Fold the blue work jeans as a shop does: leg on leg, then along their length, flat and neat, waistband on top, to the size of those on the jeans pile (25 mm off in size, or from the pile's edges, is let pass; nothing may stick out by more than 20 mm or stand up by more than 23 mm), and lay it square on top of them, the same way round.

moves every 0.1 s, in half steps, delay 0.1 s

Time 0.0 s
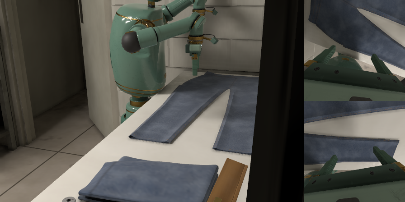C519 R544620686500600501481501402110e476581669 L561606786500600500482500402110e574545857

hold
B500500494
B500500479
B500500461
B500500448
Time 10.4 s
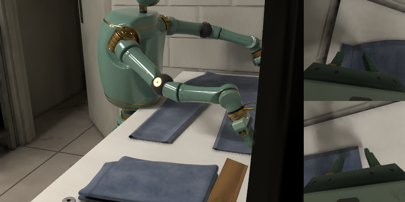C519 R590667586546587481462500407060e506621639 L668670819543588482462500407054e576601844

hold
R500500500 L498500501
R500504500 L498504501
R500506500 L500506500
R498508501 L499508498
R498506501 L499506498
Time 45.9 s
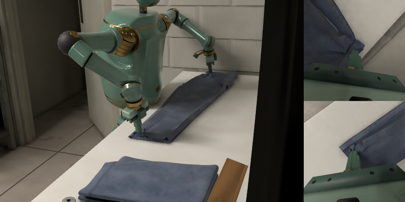C519 R480669636510597524566476571000e418573632 L587672857512595528502471596000e532584881

L501502502
R501500502
R501502502 L498502501
L498502501
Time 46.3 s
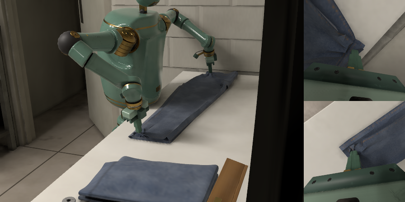C519 R480669636510597524566476571000e418573632 L588672857512595528502471596000e532584881

L500502500
hold
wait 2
R498502501 L500502500
R498506501 L500506500
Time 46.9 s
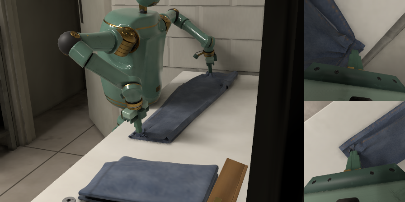C519 R480669637510597524566476571000e418573632 L588673857512595528502471596000e532584881

R500508500 L501508502
R500508500 L499508503
hold
L500504500
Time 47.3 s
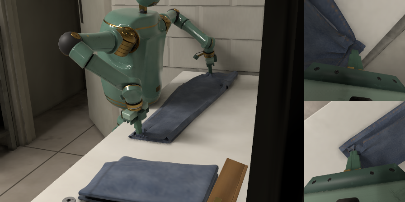C519 R480671637510597524566476571000e418574631 L588674858512595528502471596000e533584881

R500500500
hold
L500500500
hold
R497502499 L499502503
R492502497 L497502503
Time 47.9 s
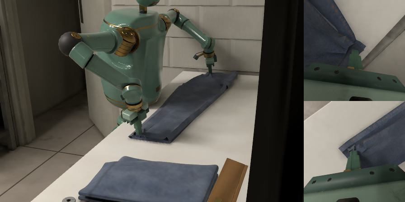C519 R480671637510597524566476571000e418574631 L588674857512595528502471596000e533584881

R490500496 L495502504
R488502496 L493502505
R488502496 L493502505
R488502496 L493502505
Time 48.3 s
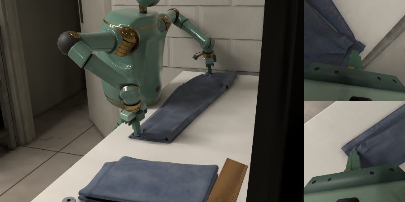C519 R477671636510597524566476571000e417573632 L587674858512595528502472596000e532584881

R488500496 L493502505
R488500496 L494502507
R488500496 L494502507
R488502496 L493502505
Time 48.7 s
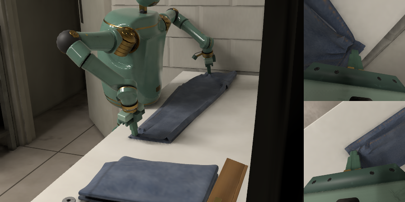C519 R475672635510597524566476571000e416572633 L586674859512595528502472596000e531583882

R490502498 L493502505
R496500500
hold
hold
R500490500 L500492500500498500500
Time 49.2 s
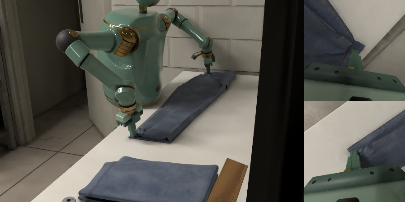C519 R474672634510597524566476571000e416571634 L585674859512595528502472596000e530583882

R504478498499504503500 L500482500500496500500
R514460496497508503500 L502464495498492501500
R525448492497512503514 L505450487496488500514
R537452491498518505507 L508450477493482499507
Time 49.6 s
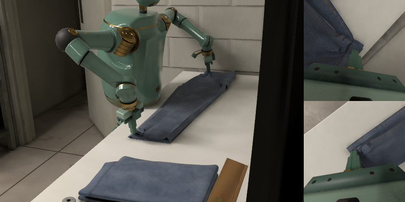C519 R475667634509597523568477569000e415570635 L585670859511595528499472596000e529582882

R550462494499526507495 L507458469490478498495
R566474503497530508500 L508468458491476499500
R579480512496530506508 L509474449491476499504
R588484519496528506500 L506478443491478499500
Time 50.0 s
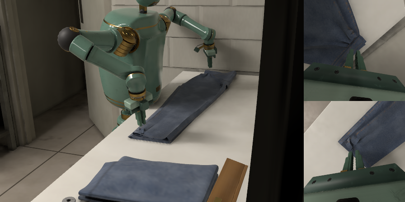C519 R487658634508598519582483555012e422571630 L587661851508597523482479596012e531582882

R588488524496526506504 L506480441490478498504
R588490528498526505500 L504484438490478498500
R586490533498526505505 L501486435493480499505
R582492541496528506500 L497488430493480499500
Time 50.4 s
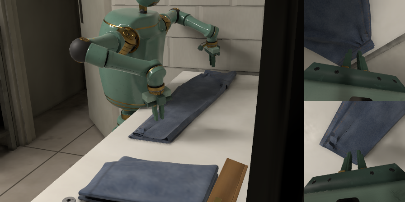C519 R505656639506599516591488539021e435584621 L588657838506598518466485593021e538585879

R576494546496530506505 L494490429491476499505
R562496554495530504500 L488494431491472499500
R549498560495530504505e572544491 L483500433491470499505
R542500563494530502500 L479502435491468499500
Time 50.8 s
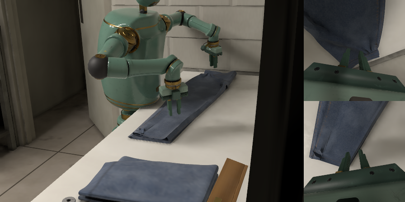C519 R519655648504599512597493522026e448595618 L587655825504599514452490587026e544587876

R540502564494530502506 L479502435492468501506
R538504569495530504500 L479504435494466500500
R539502573495530504505 L478506431493466499505
R540504574495530504500 L475508430491466499500e541516468
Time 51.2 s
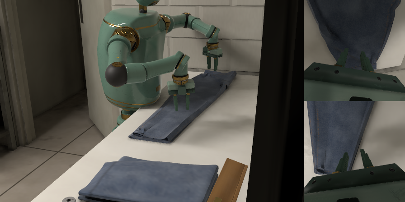C519 R527655661504600508600496500037e464603618 L583656811502600509432494573037e553591871

R540504579494530502505 L474508427492466501505e545514464
R539506581494530502500 L474508427492468501500e547514457
R537508582495528504504 L472512427492468501504
R532508576497526503500 L474512433494472500500
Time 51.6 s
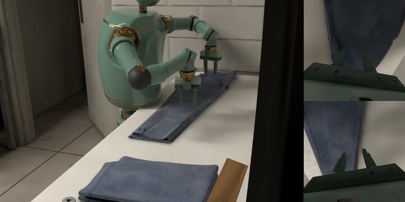C519 R536657679501600502597499477051e491609625 L577658794500600504415498553051e564595861

R528506566496522502500 L478510442494476500500
R519504546498514501500 L483508459496484500500
R510502528500508500500 L488504477497490499500
R504500514500504500500 L494502490
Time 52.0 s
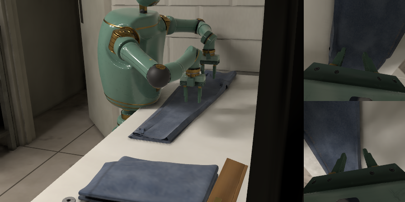C519 R542658691499600500593500464051e503609632 L573660783499600501408499539051e570598855

L498500496498498501500
hold
hold
L498498501 B499500500
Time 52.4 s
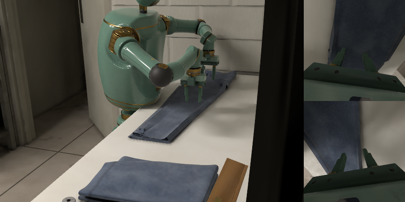C519 R542658692499600499593500462051e504609632 L573660782499600500407499537051e570598854

B491500500
B477500500
B462500501
B451500501
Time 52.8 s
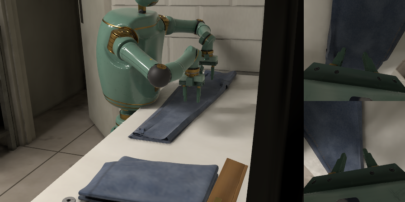C519 R536659695499600500593501463051e496609636 L567660785499600500407499537051e561598858

B447500501
B450500501
B459500501
B472500500
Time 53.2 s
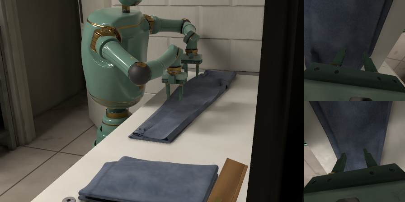C519 R518658702500600499593500463051e481609642 L549660793499600500407499537051e546598865

hold
hold
hold
hold
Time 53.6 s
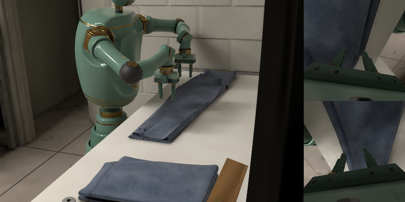C519 R512658705500600500593500463051e474609645 L543660795499600500407499537051e540598867

hold
hold
hold
hold
